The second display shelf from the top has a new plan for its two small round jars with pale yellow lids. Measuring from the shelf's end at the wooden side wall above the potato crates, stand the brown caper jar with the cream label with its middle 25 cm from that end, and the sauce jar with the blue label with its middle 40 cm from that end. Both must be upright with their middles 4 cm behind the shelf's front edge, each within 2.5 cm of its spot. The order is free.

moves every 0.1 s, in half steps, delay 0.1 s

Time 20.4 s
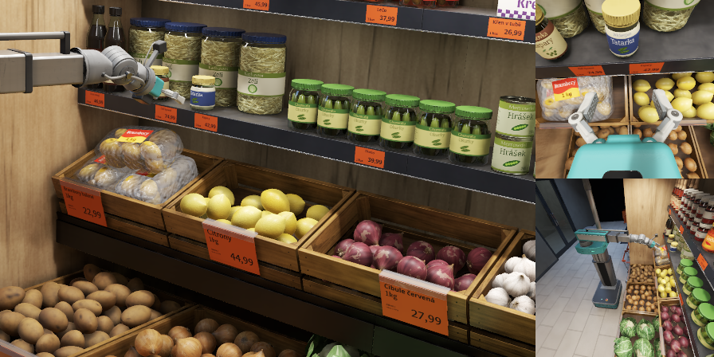C515 R449590767552546572581500442070e405568715

done
